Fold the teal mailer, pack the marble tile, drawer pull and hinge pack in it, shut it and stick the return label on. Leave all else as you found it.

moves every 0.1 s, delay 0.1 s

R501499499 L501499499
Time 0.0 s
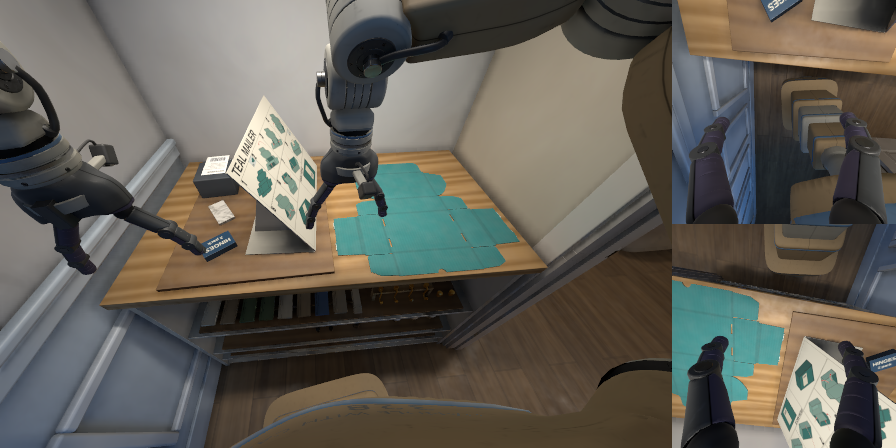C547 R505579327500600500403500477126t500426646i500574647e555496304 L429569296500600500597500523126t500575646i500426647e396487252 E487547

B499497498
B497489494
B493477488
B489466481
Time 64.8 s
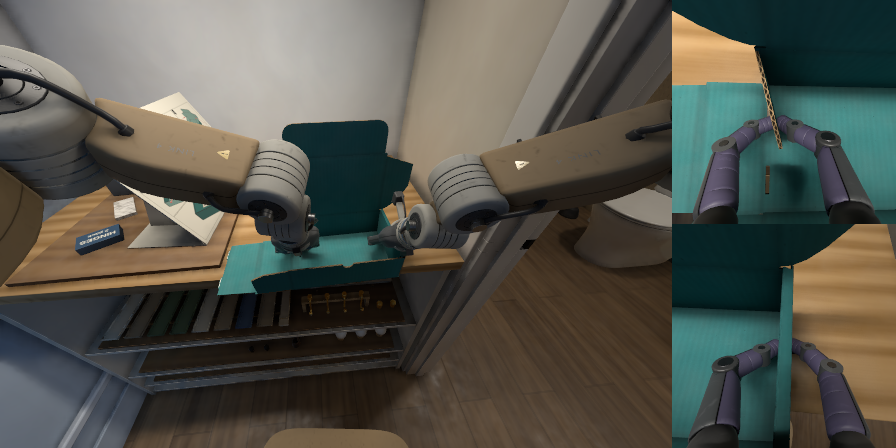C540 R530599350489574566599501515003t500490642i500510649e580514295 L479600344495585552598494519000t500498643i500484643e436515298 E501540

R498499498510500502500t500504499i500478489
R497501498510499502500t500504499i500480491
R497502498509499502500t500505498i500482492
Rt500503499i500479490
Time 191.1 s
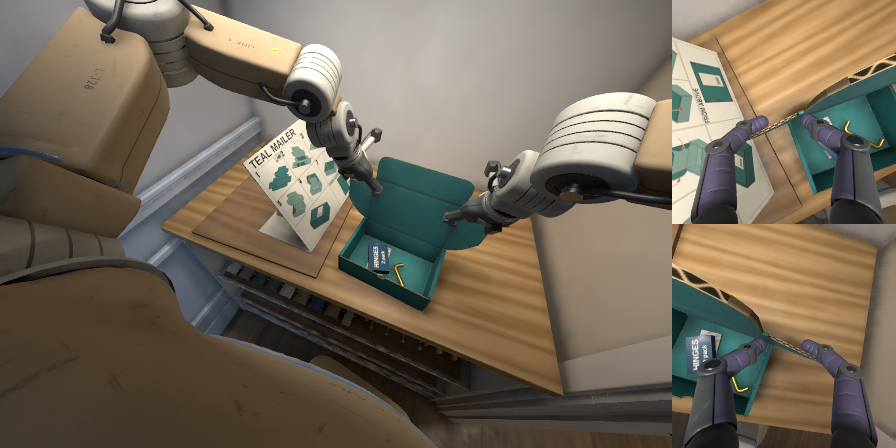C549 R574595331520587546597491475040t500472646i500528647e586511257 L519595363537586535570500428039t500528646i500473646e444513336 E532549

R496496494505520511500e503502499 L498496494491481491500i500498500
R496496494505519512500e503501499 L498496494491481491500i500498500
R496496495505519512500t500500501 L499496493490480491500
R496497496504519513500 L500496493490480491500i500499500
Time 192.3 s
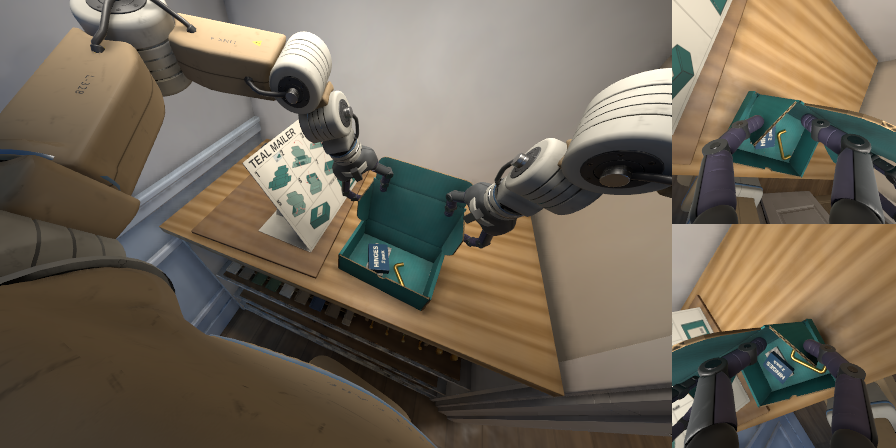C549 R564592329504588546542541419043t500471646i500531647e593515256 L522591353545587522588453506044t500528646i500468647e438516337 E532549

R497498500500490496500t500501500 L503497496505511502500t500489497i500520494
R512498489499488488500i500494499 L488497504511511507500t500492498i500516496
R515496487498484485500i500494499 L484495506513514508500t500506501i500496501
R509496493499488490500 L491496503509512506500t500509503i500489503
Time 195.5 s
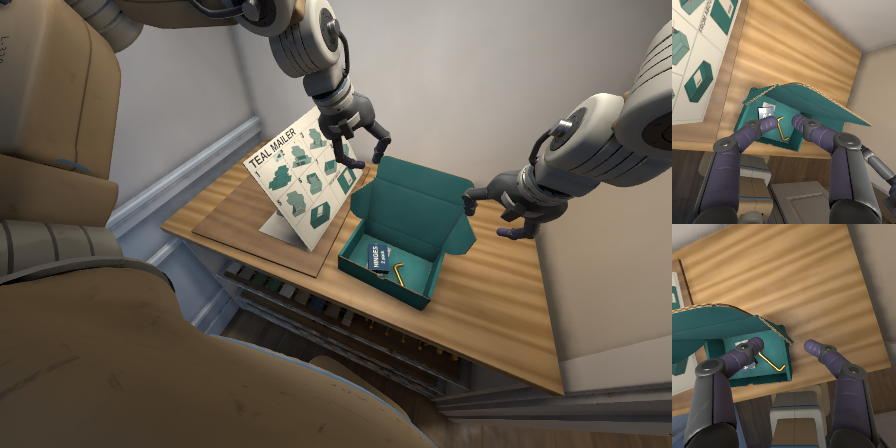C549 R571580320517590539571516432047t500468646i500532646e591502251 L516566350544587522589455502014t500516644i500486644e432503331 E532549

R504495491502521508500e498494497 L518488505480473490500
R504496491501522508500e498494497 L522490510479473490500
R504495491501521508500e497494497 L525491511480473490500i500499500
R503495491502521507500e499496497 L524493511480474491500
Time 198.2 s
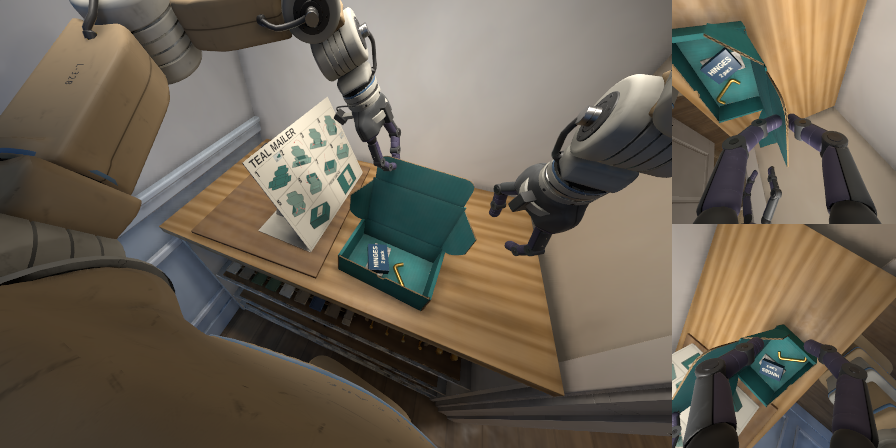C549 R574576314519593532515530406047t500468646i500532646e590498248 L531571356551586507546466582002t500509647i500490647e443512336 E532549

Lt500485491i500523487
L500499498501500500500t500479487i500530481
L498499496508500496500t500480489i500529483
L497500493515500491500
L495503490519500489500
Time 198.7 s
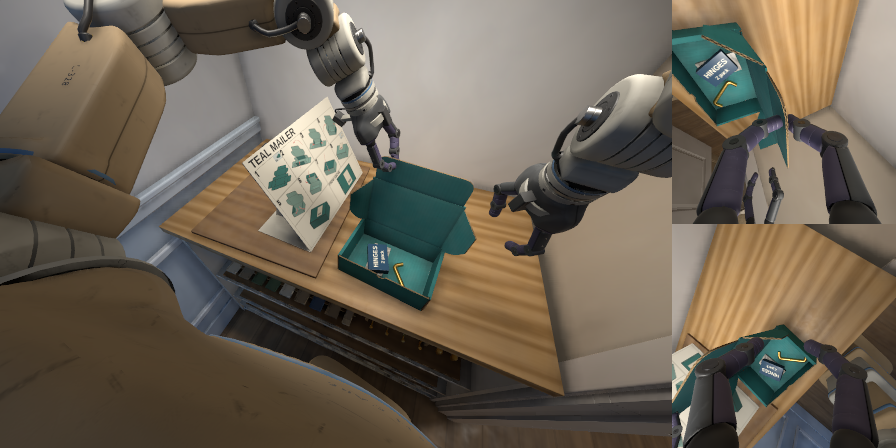C549 R574577314519593532515530406047t500468646i500532646e590498248 L531571356554583513545458579000t500507645i500492646e440513336 E532549

L495506489520500488500
L494511488521501488500e479516502
L494517488521501489500e482522503
L496524489520500489500t500478488i500526485
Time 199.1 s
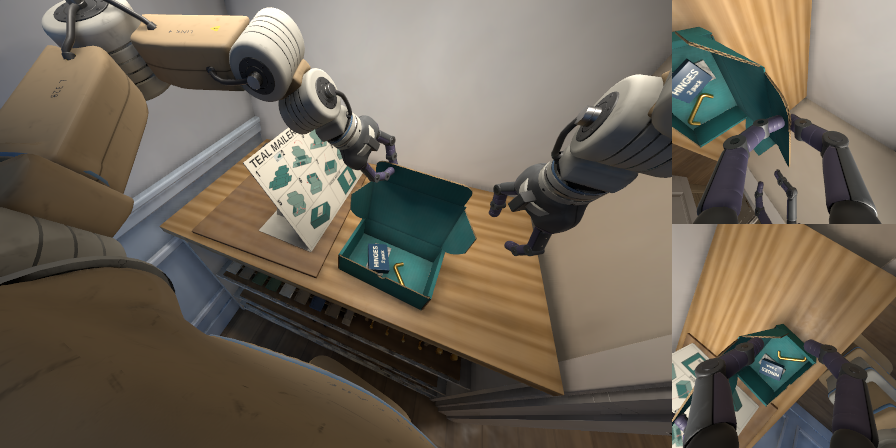C549 R574577314519593532515530406047t500468646i500532646e590498248 L529573352568565535535430562000t500509646i500494645e430518337 E532549

L498529490519500489500
L499527492517501490500
L500523495515501492500
L501520497514500492500e483570490
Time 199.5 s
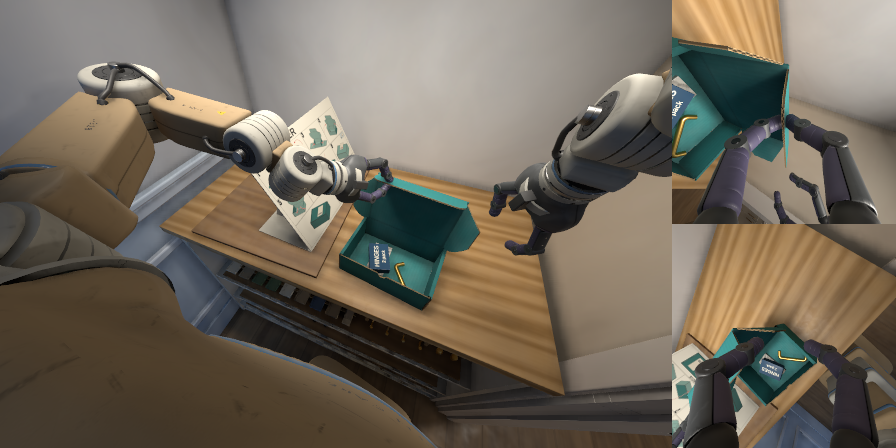C549 R574576314519593532515530406047t500468646i500532646e590498248 L528581349576542549523412541000t500507645i500494645e423535338 E532549

L501520500514500492500e490575483
L500522505515499492500e498571479
L498519506514498493500t500480489i500527483
L498511504509498496500
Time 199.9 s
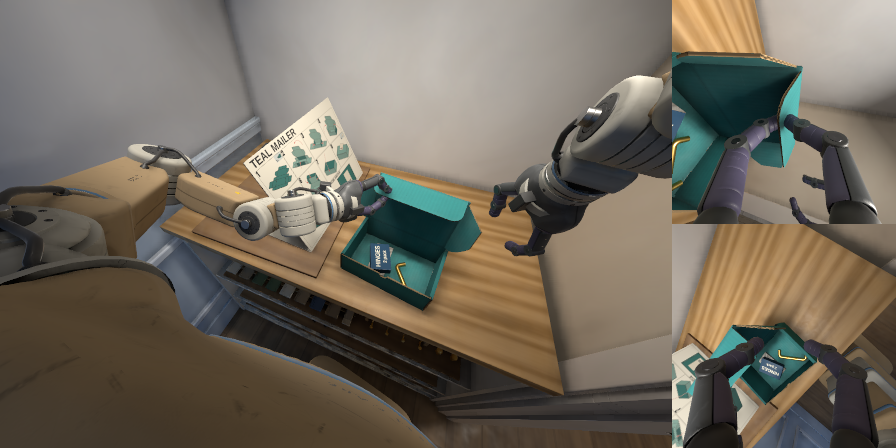C549 R574577314519593532515530406047t500468646i500532646e591498248 L529589350580524555513404523000t500507645i500493647e419563333 E532549

hold
L499503500
hold
R501499501 L499498499497500502500t500489495i500517491
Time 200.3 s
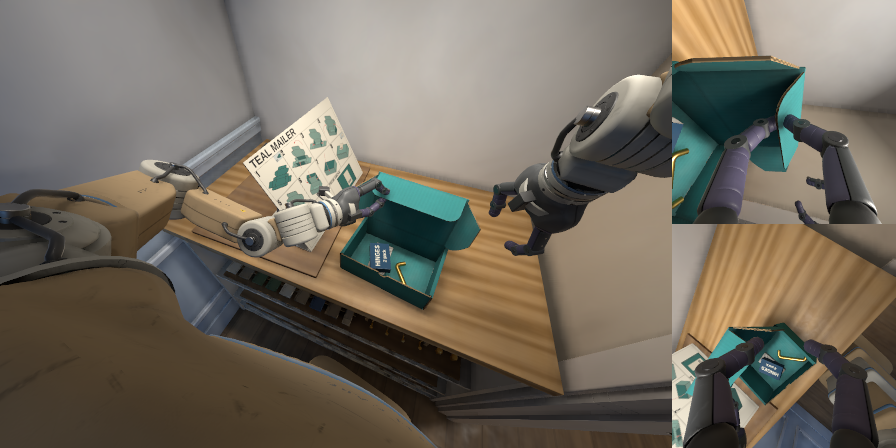C549 R574577314519593532515530406047t500468646i500532646e590498248 L528590351580518557510402518000t500506645i500493647e419570330 E532549

R503499505 L499491496491500506500t500499499i500502499
R505499508 L499485493486501509500t500502500i500498500
R505499509500498500500 L499482492485501509500t500504500i500497500e502435519
R503499509500497500500 L497484493486500509500t500509500i500490499e512428518
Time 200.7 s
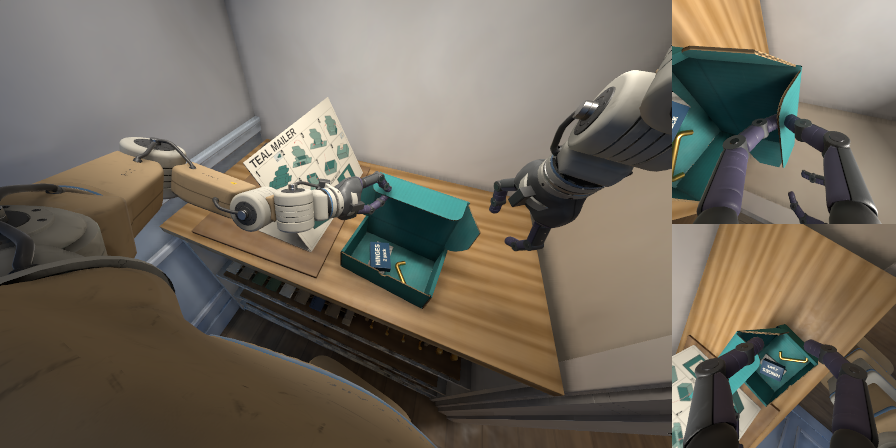C549 R576577317519593532516529406047t500468646i500532646e590499249 L528586349579532553517407531002t500509645i500491647e418560333 E532549

R502499509500496500500 L496484496487500509500t500522500i500478499e517431513
R501500509500494499500 L494483496487499509500t500527500i500479500
R500500510500492499500 L492478491487499509500t500517500
R499500511499491499500 L490476487488499509500t500505501i500494500
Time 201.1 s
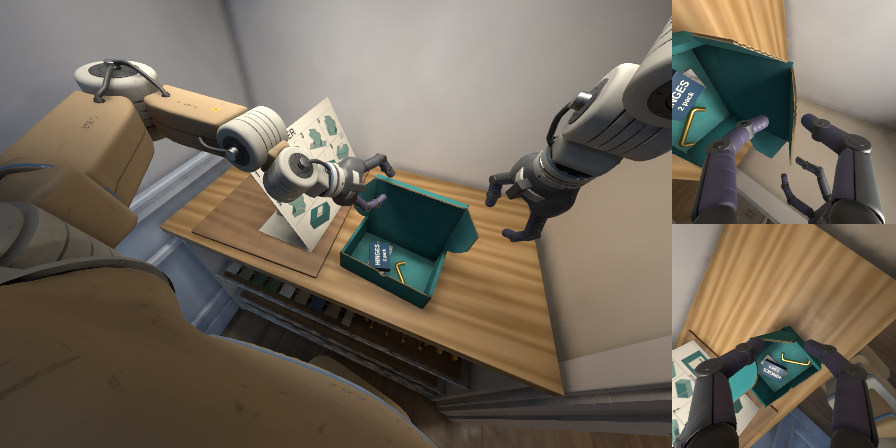C549 R576577322517593533523529407047t500468646i500532646e588500251 L526580346575549545526416548045t500533645i500471647e423534338 E532549

R498500512499491498500 L490476484489499508500t500498501
R498501512499491498500 L487484493493502511500
R499501513499491499500 L480494509499507518500
R499501513499491499500 L473501522503511524500
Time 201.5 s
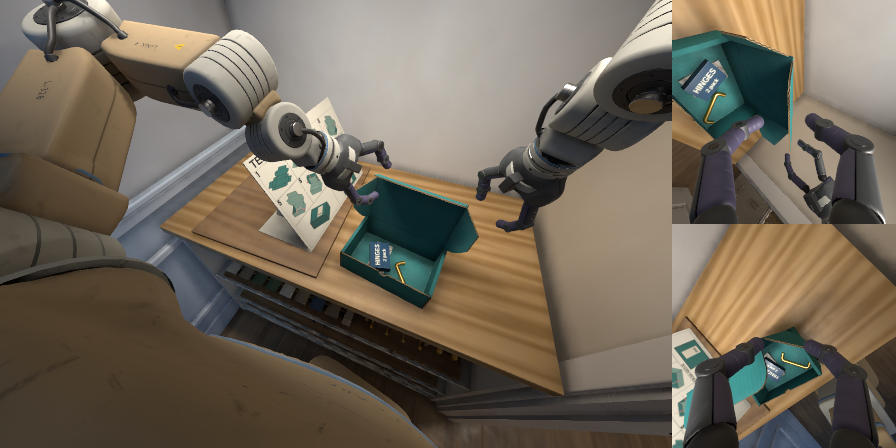C549 R576578328515593533536526410047t500468646i500532646e584502254 L521572343568563537538426556049t500533646i500468647e424518336 E532549

R499501512500491499500 L470504527504514527500
R499505511500491499500 L478503528505518527500
R500511510499492499500 L495501528506522524500e525484500
R500516507499494499500 L514500526506525521500e540484502
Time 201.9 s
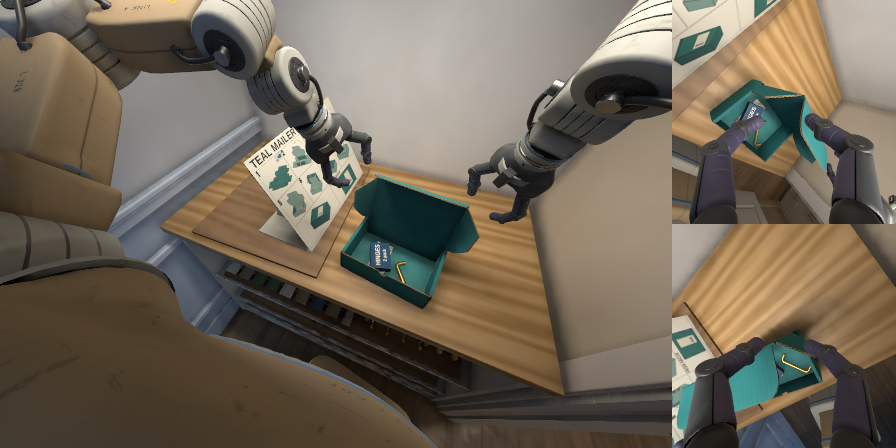C549 R575580333512594533548524415047t500468646i500532646e581505256 L510575354548583528573444539048t500533646i500468647e423514334 E532549

R500519502 L525499526506527519500e553488502
R500521499 L526511521505524515500e550496502
R500521497 L518529514504517509500
R499519497 L509541507503509504500
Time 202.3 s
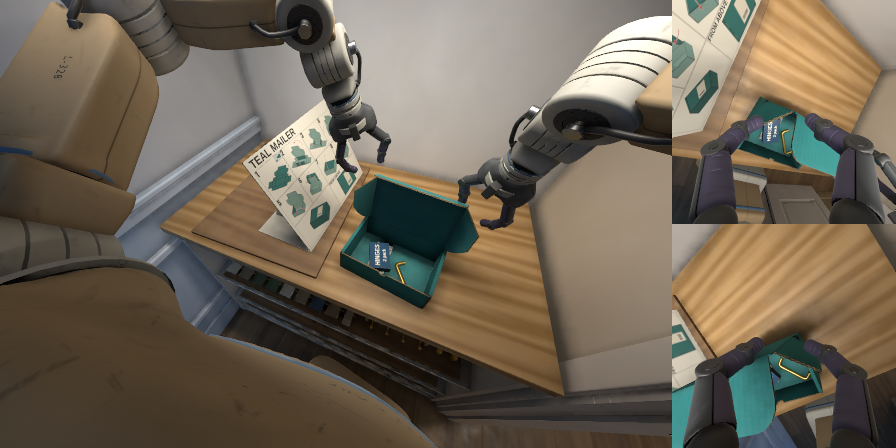C549 R575589335511594532551523417047t500468646i500532646e579510259 L518579364535592519593464505048t500533646i500468647e440509334 E532549

R499515498 L502540502502503501500
R500509498 L500528500
R500504498 L500512498
hold
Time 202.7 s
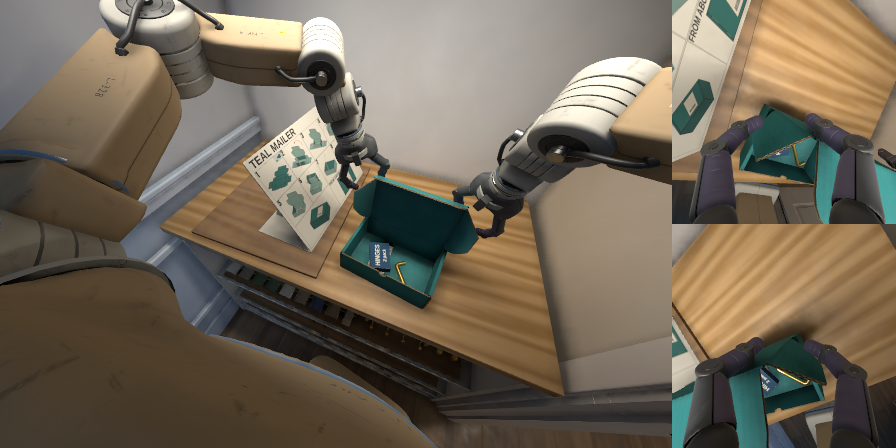C549 R575595335511594533551523417047t500468646i500532646e581513260 L520594366533592519594466500048t500533646i500468647e445517337 E532549

L500498498
hold
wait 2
R500498497
hold
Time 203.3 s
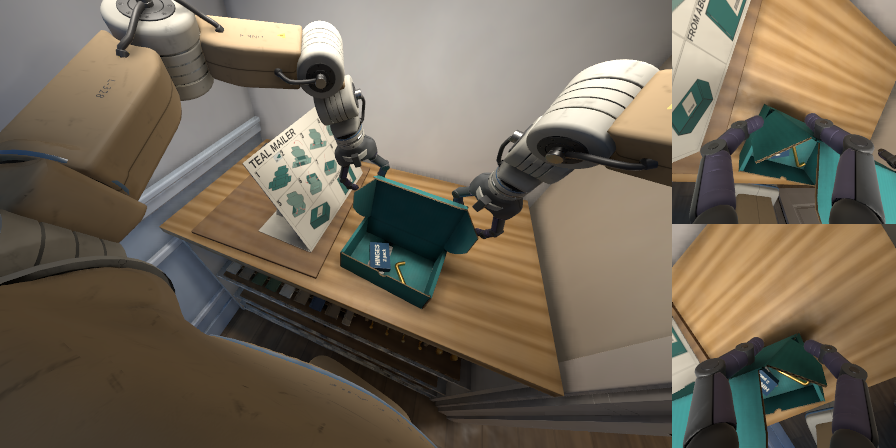C549 R575595335511594533551523417047t500468646i500532646e581514260 L520594366534592519594466500048t500533646i500468647e445517337 E532549

hold
hold
R496498495501504501500 L503499494499498500500
R491498492501508502500 L506499489498496499500
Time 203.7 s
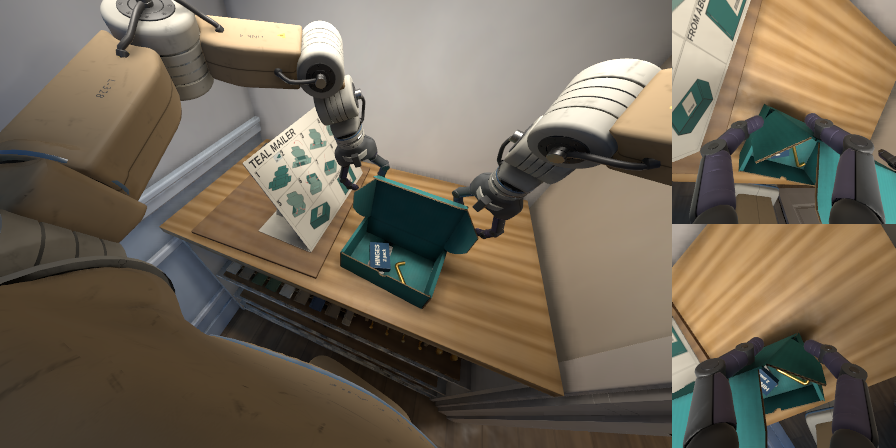C549 R574595335511594533550523417047t500468646i500532646e581514260 L520594366534592519594466500048t500533646i500468647e445517337 E532549

R491499492501510503500 L506498487497493498500
R492499493501510503500 L504498488496491498500
R493499494501510503500 L503499490496491498500
R494499495501510503500 L502499491497491498500
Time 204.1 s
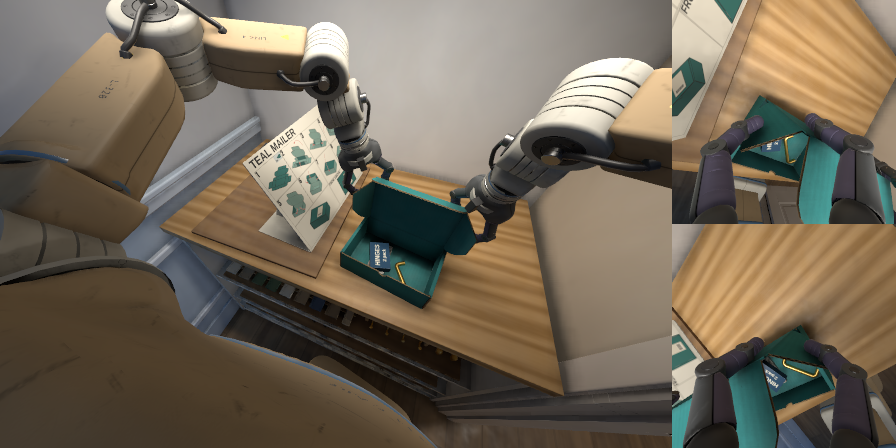C549 R571595332512594533537526411047t500468646i500532646e581513260 L522594361534592518592464512048t500533646i500468647e446518337 E532549

R494499495502510504500 L500500491497491498500
R493500495502510504500 L500500489496491498500
R492500495501510503500 L502501488497491498500
R489501495501509503500 L502502486498493499500
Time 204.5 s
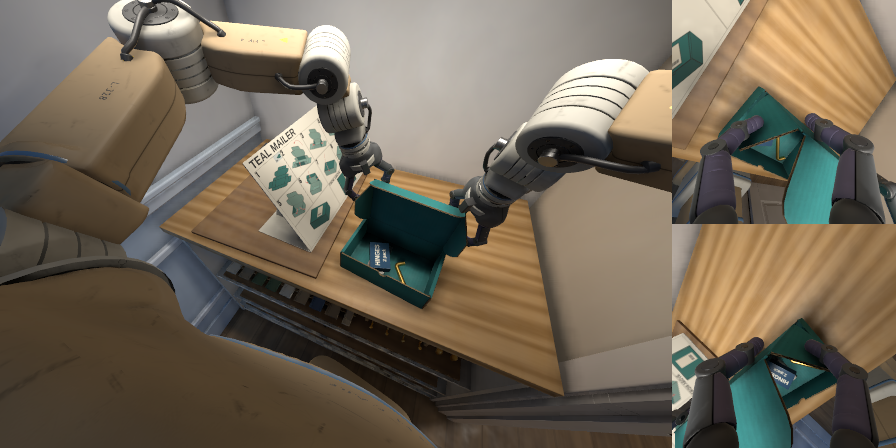C549 R568595331512594533522530407048t500468646i500532647e581514260 L522595358534592518589462526049t500533646i500468647e446519338 E532549

R490503493501506502500 L500503486
R490504491501503501500 L498505486
R491505490501500500500 L497506487501502500500
R493507489501498499500 L496506488502503499500
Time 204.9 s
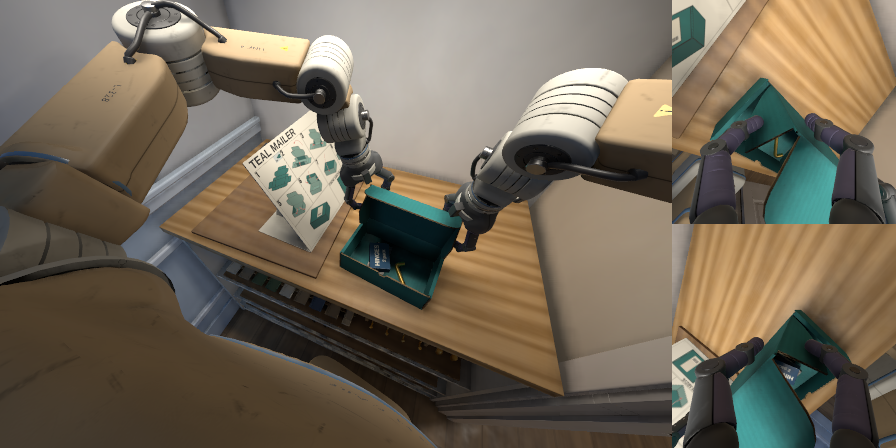C549 R564597329513593533514531406048t500468646i500533647e580515261 L522597353534592519587462530049t500533646i500468646e446520338 E532549

R494508489501498499500i500499500 L495507488503503499500
R494508489502499499500 L495508489503502500500
R495509489502500499500 L495509490503501500500t500499500
R495510490502500498500 L495509490503501499500
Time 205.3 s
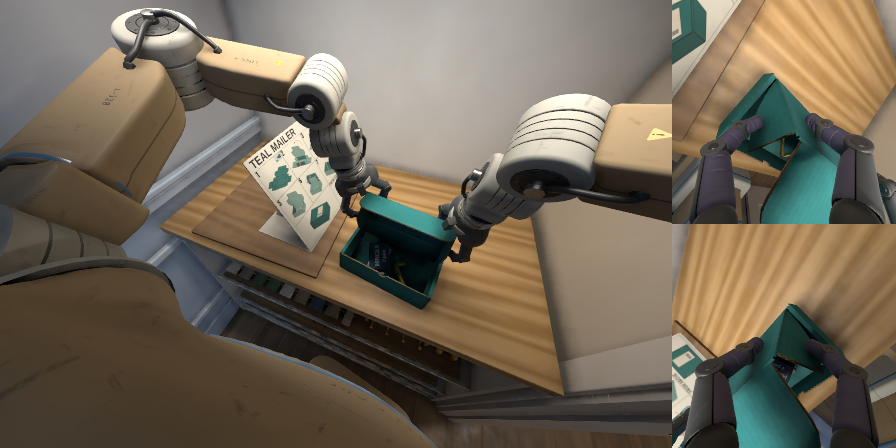C549 R561601325514592536517533407048t500468646i500532646e582516260 L520600349535591521588460525049t500533646i500468646e444521339 E532549

R496510490503501498500 L495510491503501499500
R496510490503501498500 L495510491503500499500
R498511491504502499500 L495511492504500498500
R498512491504502499500 L495511493504500498500t500498500
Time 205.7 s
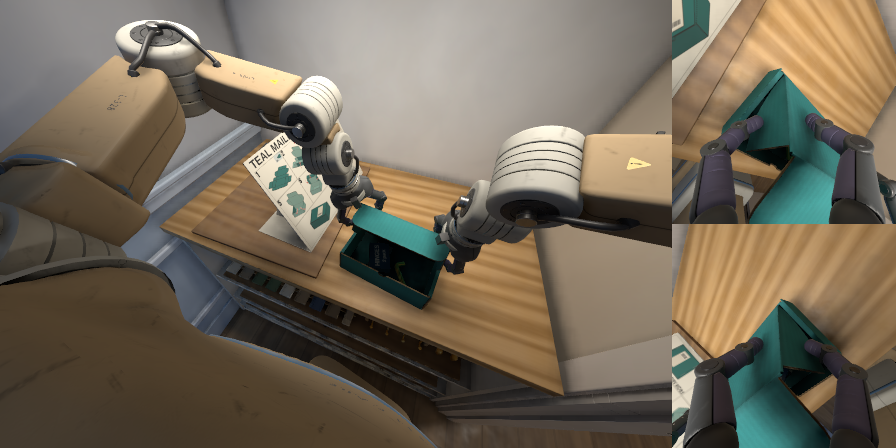C549 R559605321517591539517536408048t500467646i500532646e583518261 L518605346537589525587457523049t500533646i500468646e443524339 E532549

R499511492504503499500 L495511494503499498500e498507501
R499510493503503499500 L496510495502499498500
R500506495t500500499 L498506496501499499500t500498499
R500502497501500500500t500501499
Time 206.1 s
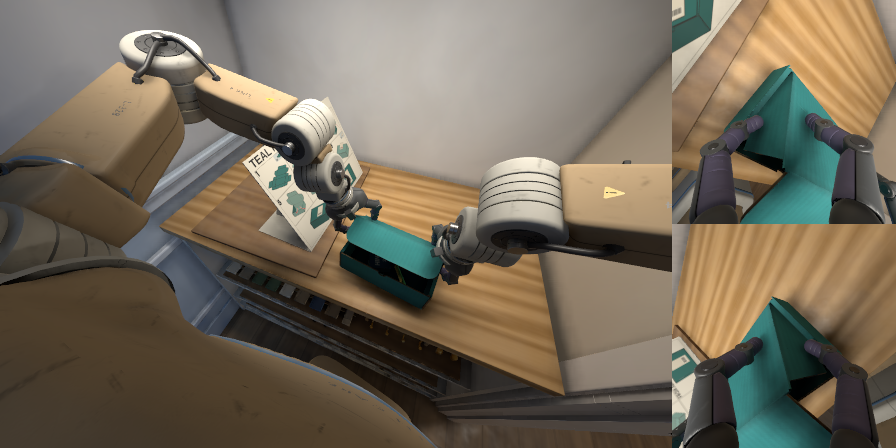C549 R559610319519588543514541410048t500467646i500532647e583521262 L516609344540587529586453522049t500533646i500468646e441527340 E532549

R501500498
hold
L499497499
Rt500502500 L496489500497497501500t500497500i500501500
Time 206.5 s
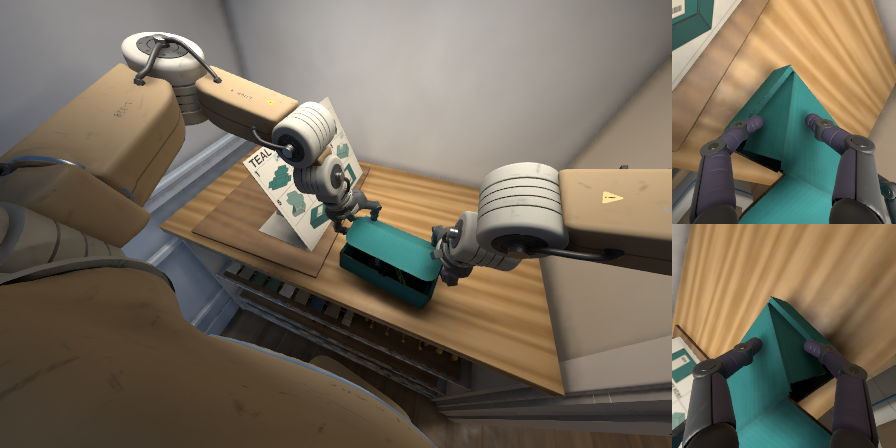C549 R559610319519588544514542410048t500466646i500532647e583521262 L516610344540587529586453522049t500533646i500468646e442527340 E532549

L493479501494493503500
L493474500489487505500t500499500
L495473497484483507500t500501500
L497474495482481509500t500502500
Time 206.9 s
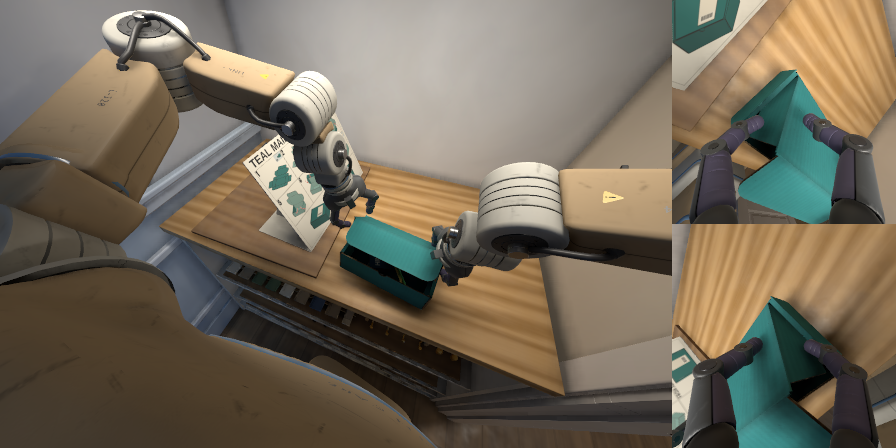C549 R559610319519588544514542410048t500467646i500532647e583521262 L513602344532592523584461538046t500531646i500468647e441522339 E532549

L498475493482480509500e519476492
Rt500503501 L500478490482480508500e520475490
L504481486482481508500e524478489
L512491479482481508500e531492492
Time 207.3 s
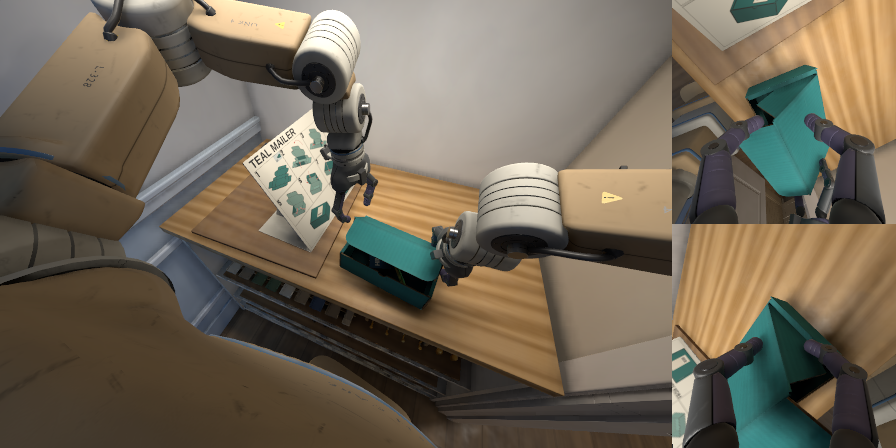C549 R559610319519588544514542410048t500467646i500532647e583521262 L512593341516599504571485568048t500532646i500468647e447512336 E532549

L520501475482481508500e537501493
L523509477486485506500e537505493
Rt500503499 L521510483491491504500
L512507489495495502500
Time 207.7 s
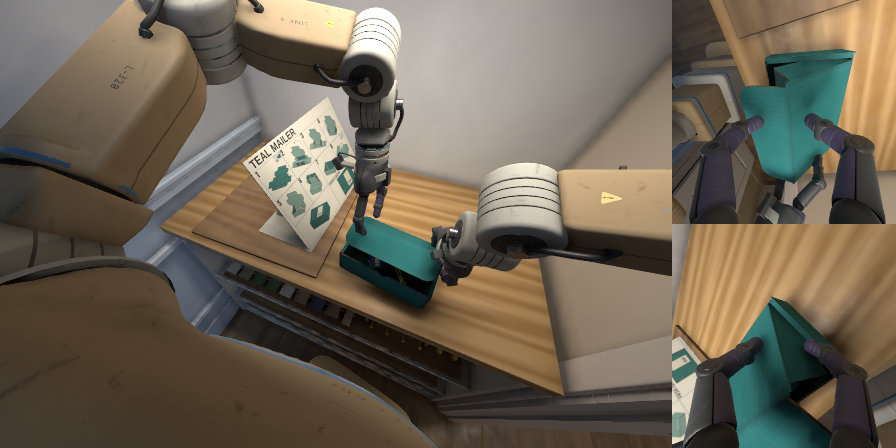C549 R559610319519588544514542410048t500467647i500532647e583521262 L520594332508599485553509584048t500532646i500468647e461511332 E532549

hold
L500499498
hold
Rt500500499i500503500 L500499498
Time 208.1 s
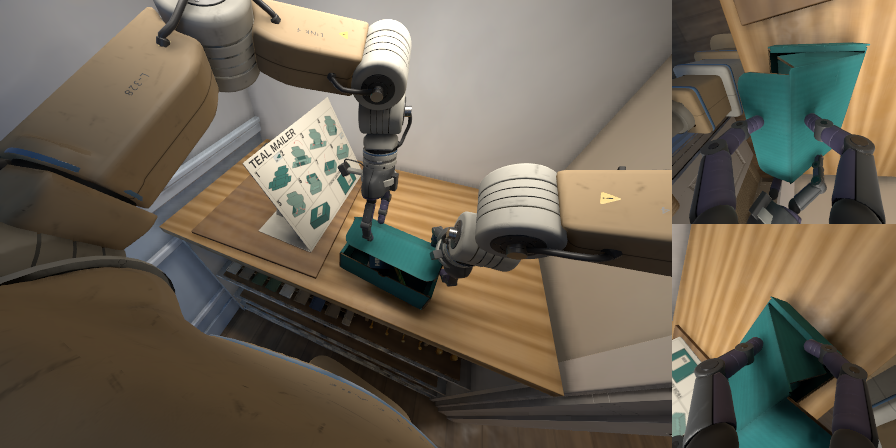C549 R559610319519588544514542410048t500467646i500532647e583521262 L522596330507598482550512585048t500532646i500468647e465513332 E532549

Rt500499499 L500501498502501499500
L499504497503500498500
Rt500499500 L498505497504500498500
R501497500500499500500 L498504497504500498500i500499500
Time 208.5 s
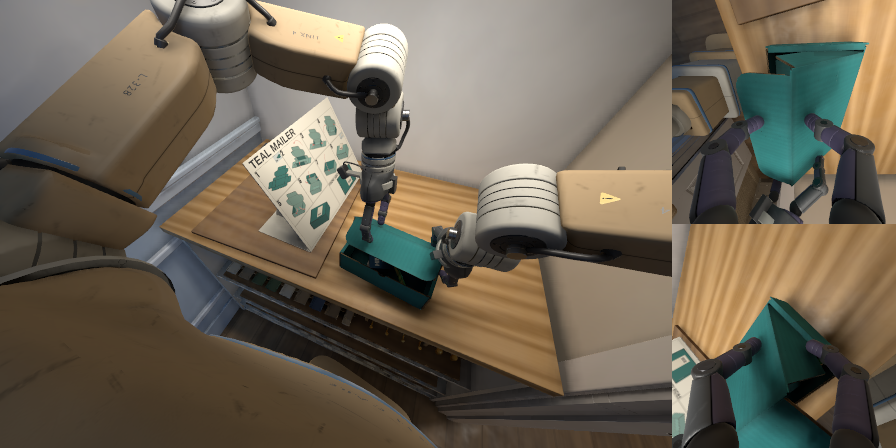C549 R559611319519588544514542410052t500465646i500534646e583521262 L522597330509598484551509586047t500532646i500469646e463513332 E532549

R506491506500495498500 L499503497504500498500
R510486512500489497500 L499502497504500497500
R509488516501480494500 L499502497505500497500t500500501
R506493517501473492500 L499501497505500497500
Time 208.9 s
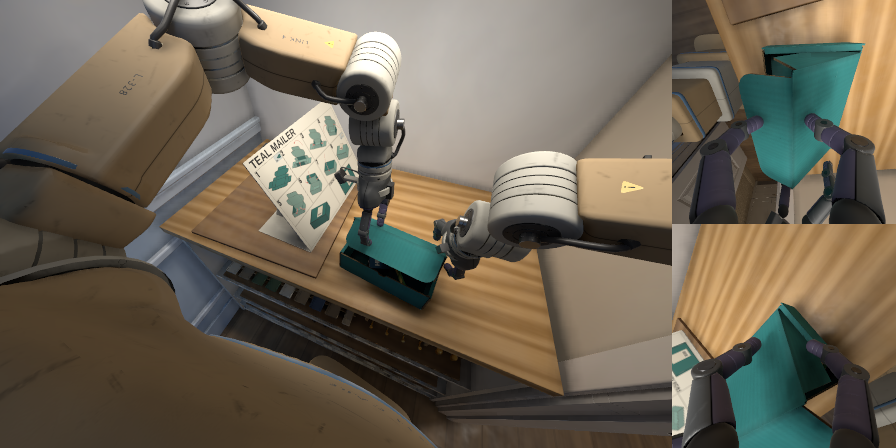C549 R561607323517587545526541412053t500465646i500534646e585520261 L521599330512599490551502586048t500532646i500468646e461514333 E532549

R503495517501470492500 L499501498505500497500
R503496518501469492500e508496495 L499501498505500497500
R503496518501468491500 L499501497505500497500
R502497518501469491500 L499501497504500497500i500500501
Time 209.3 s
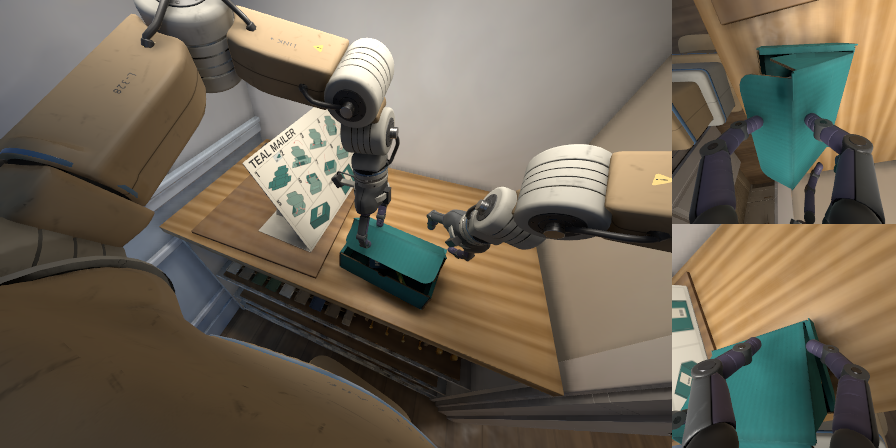C549 R562606331506586551565536433053t500465646i500534646e588517259 L521599329516599498551494586048t500532646i500468646e458513334 E532549

R500500520502472492500 L500501497504500497500
R496506522501476494500 L500501497505500497500
R489515524501485496500 L499501497505500497500i500501500
R483524524e478536516 L499501497505500497500t500500499
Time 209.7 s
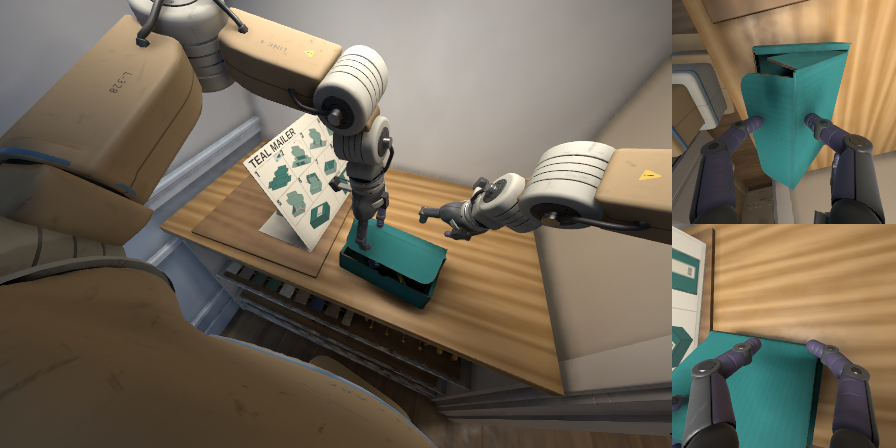C549 R562608341496585552589527463053t500465646i500534646e587519260 L521600329521598504551485585049t500533647i500467647e457514335 E532549

R482530523e476546515 L499501498505500497500
R485532520e473547512 L499501498505500497500
R489527510e480537507 L499501498504500498500
R491519500e490523502 L499502497505500498500
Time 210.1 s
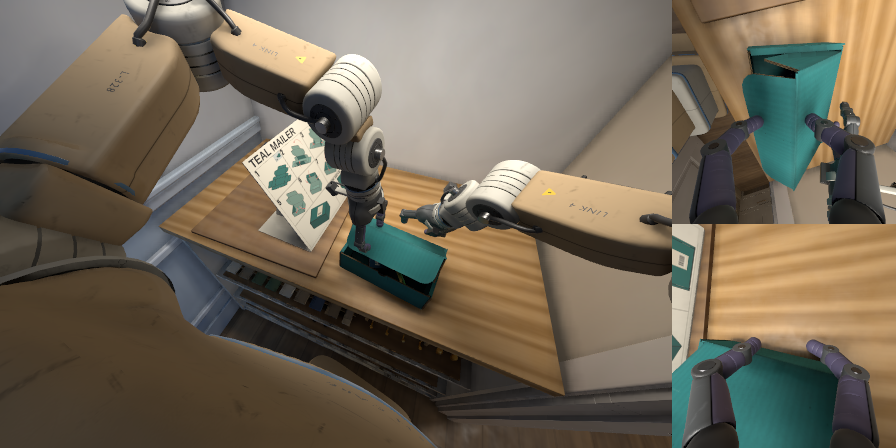C549 R555620350495585552590527465053t500465646i500534646e577535265 L521601328525596511550477584049t500533646i500468647e456514335 E532549

R496510496 L500504498506500496500
R499502497 L501505499507500495500t500500501
L501506500508500495500
L501506500508501495500i500501500
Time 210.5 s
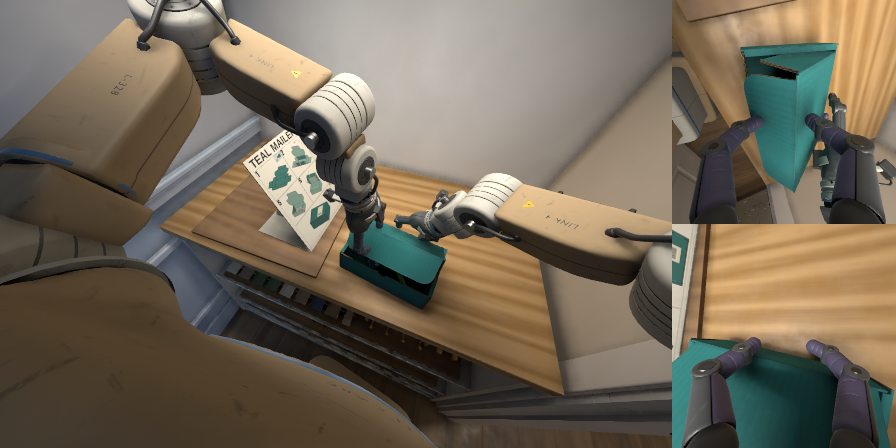C549 R553624350495585553590527465053t500465646i500534646e575541266 L521603329530593519548468581049t500533646i500468647e456515335 E532549

L501507500509501494500t500499500
L501507500508500494500
L502507501506500496500
L503508502505500497500
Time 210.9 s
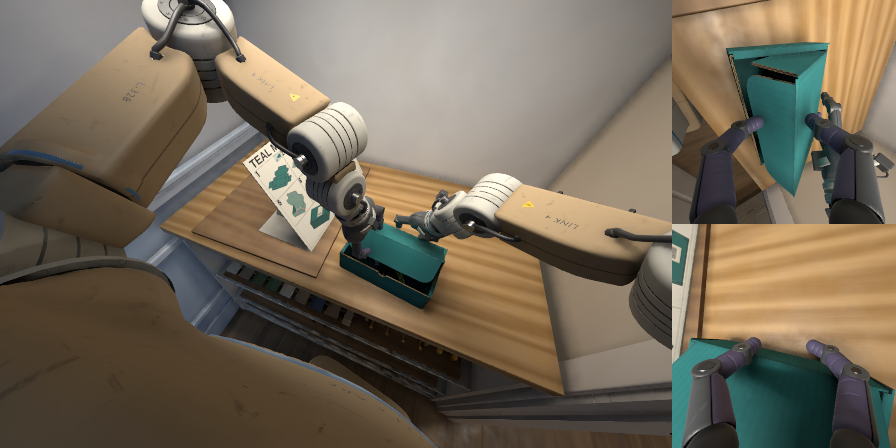C549 R553624350495585553590527465053t500465646i500534646e575541266 L521606330537588529546455577048t500533646i500468647e457517336 E532549

L503509503
L502510503500500500500e502506501
L501510501499500501500e502506501
L501509499498500502500
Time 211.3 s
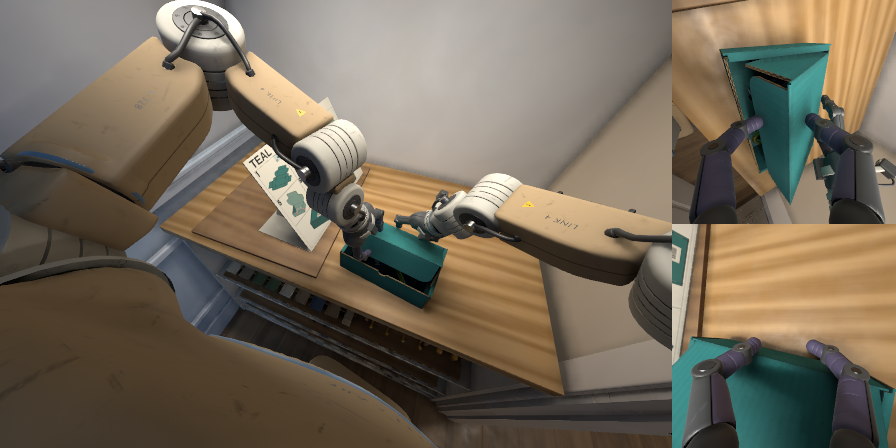C549 R553624350495585553590527465053t500465646i500534646e575541266 L522610331539587531545453576049t500533646i500467647e458520336 E532549

L500509497496500503500t500499499
L499509496494499504500
Rt500499500 L498508495493499505500i500504499
L498507495493500505500t500494500i500512498
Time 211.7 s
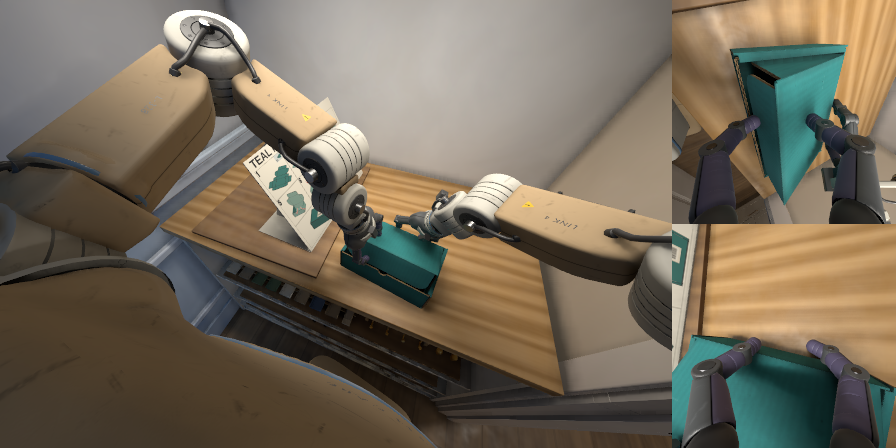C549 R553625350495585553590527465053t500465646i500534646e575541266 L522614330534590526547460579053t500533645i500464647e459522337 E532549

L499504496495500503500
Li500508499
hold
Lt500495499
R501496497 L500499497
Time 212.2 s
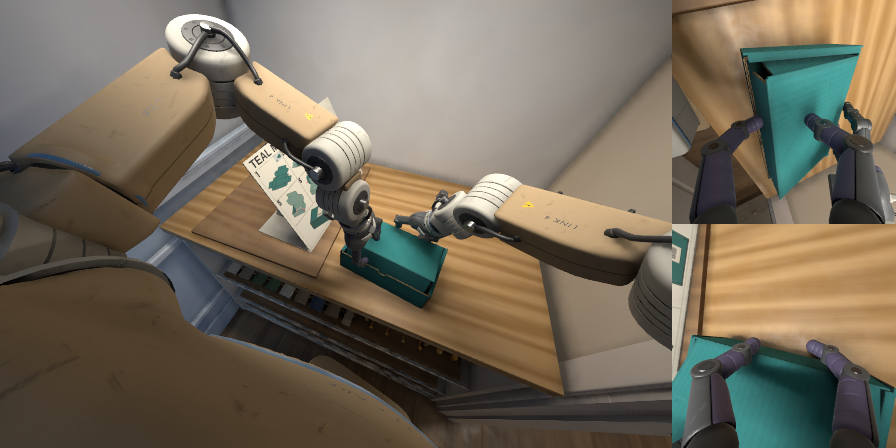C549 R553625350495585553590527465053t500464646i500534646e575541266 L521615329532593521548465581048t500532646i500468647e459523337 E532549

R502483493 L500499492499499502500
R504469487 L500498487498498502500t500496499i500503499
R510462479 L500498484498497502500t500497500i500501500
R513462472499502500500 L499499484498497502500t500498500i500499500
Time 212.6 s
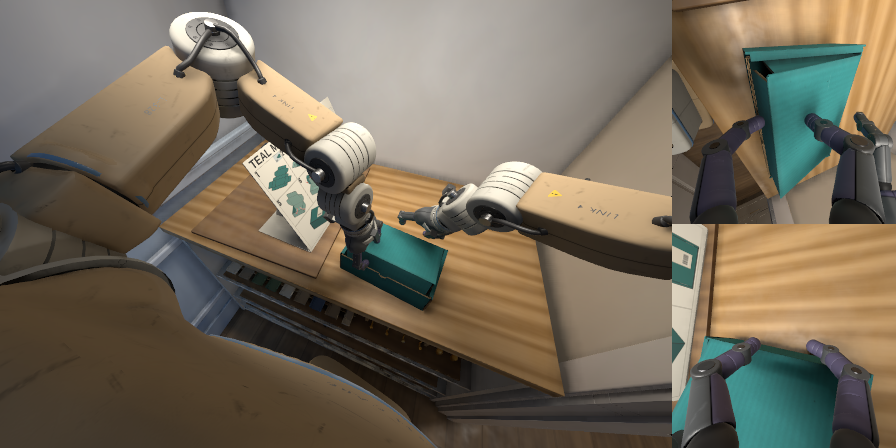C549 R554616347495585553590527465053t500464646i500534646e579535265 L521615326530593520546467582046t500532646i500470646e460523336 E532549

R512465464497509500500 L499504487500498501500
R509471458496516500500 L498509491502499499500t500499500i500498500
R506475455495520499500 L498513494503499499500t500499500
R504480463495517499500 L498511495502499499500t500499500
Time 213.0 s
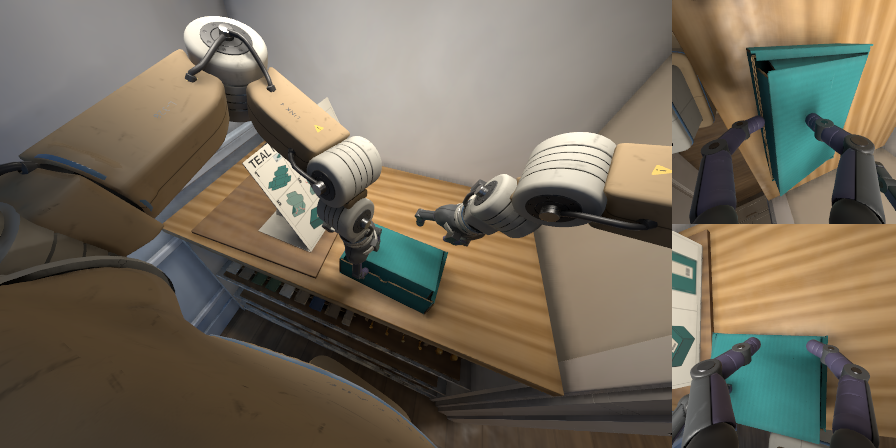C549 R559603332503586551583526450054t500464646i500534646e589522260 L520617322529593522544466583049t500534646i500469646e464524335 E532549

R503490480497509499500 Lt500498500
hold
hold
R500499499500500500500 L500499499500500500500t500496499
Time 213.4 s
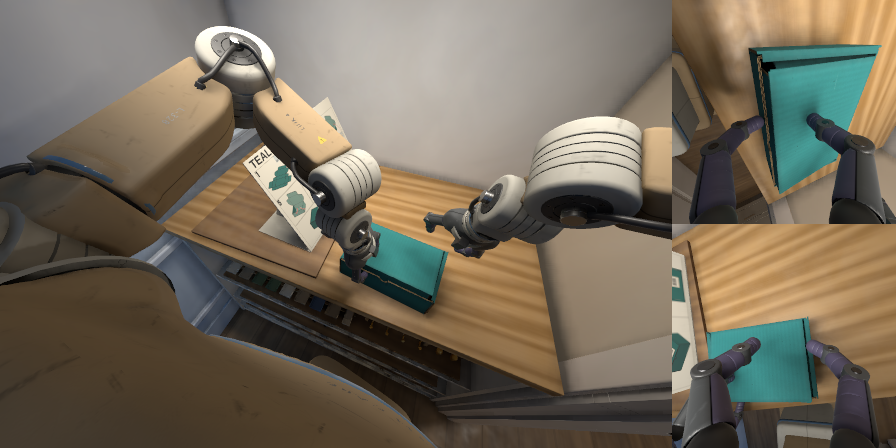C549 R560600325510588547577524440054t500464646i500534646e590517258 L520620322530592524543465583050t500535646i500468646e466526335 E532549

hold
R500498498 Lt500495499
hold
Lt500496500
Lt500496500
R500498496500502500500 L500500498
R500496492499504500500 L499503498
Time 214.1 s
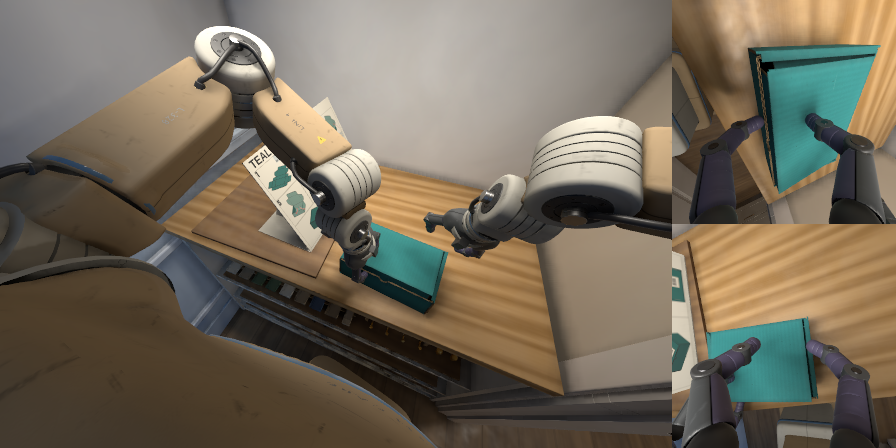C549 R560599324510588547577524440054t500464646i500534646e590517258 L520619322530592524543464583049t500533646i500468646e466526335 E532549

R501489479497509499500 L499505497501500500500
R503482465496516499500e491477495 L499507497t500496499
R504479460496519499500e485467492 L499506497
R504481462495518499500e483466490 L500505498
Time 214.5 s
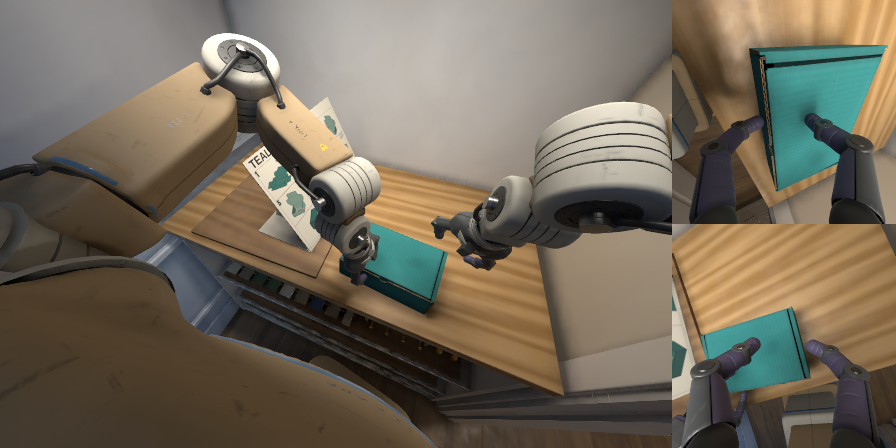C549 R561594314518589542566521427054t500464646i500534646e588512257 L520622321530592525543464583048t500532646i500468646e467528335 E532549

R503487474496513499500e487477493 L500504499
R502494488 L500502499500500500500t500497500
hold
R500499498
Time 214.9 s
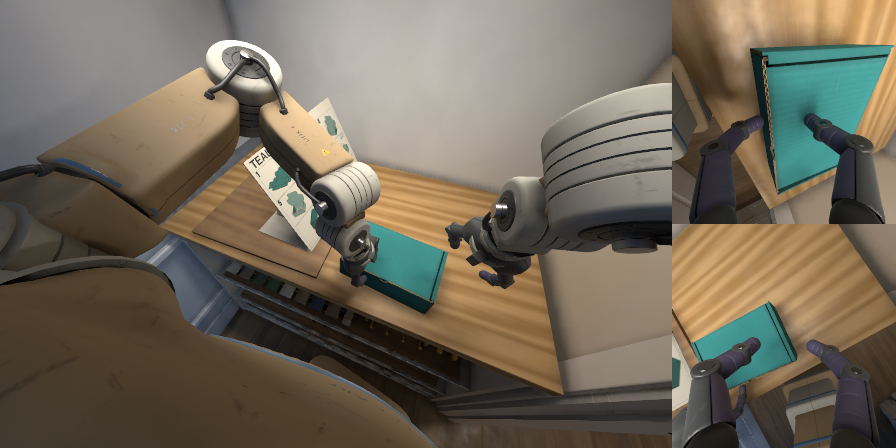C549 R563591306524590535554517418054t500464646i500534646e583502254 L520624322530592525543463582047t500531646i500468646e468529335 E532549

Lt500498500
hold
R500496499 L500497499t500499500e496504502
R500490499e504499502 L500491499e493505504
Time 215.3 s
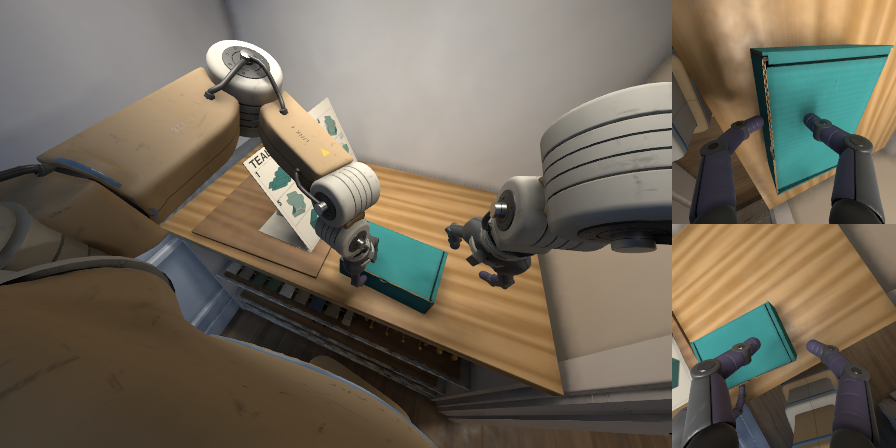C549 R563591306524590535554517418054t500464646i500534646e583502254 L520624321530592525543463582047t500531646i500468646e468529335 E532549

R500482499e506494503 L500482499t500501500e492500504
R499476498e506489503 L500475499t500502500e492494503
R500471498e504484501 L500471499e493490502
R500475498e503485501 L500474499e494489502
